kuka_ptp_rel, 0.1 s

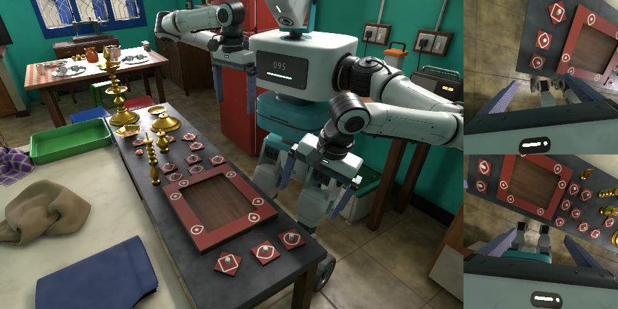R joints 115 24 -79 116 -60 98 -84, 299 -56 279, 0 0 -100, 0 -100 0, 128. L joints 72 71 -60 114 -80 95 -127, 393 290 149, -1 -23 -97, 17 -96 23, 128. Torso joints 334. Base. Camera 885 550 634, -57 -62 -55, -71 70 -5

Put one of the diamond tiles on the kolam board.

R: PTP_REL {A1 0.07, A2 -0.01, A3 0.06, A4 -0.08, A5 0.09, A6 0.07, A7 -0.02}
L: PTP_REL {A1 3.60, A2 -1.63, A3 -3.53, A4 -0.56, A5 -0.24, A6 0.47, A7 -0.11}
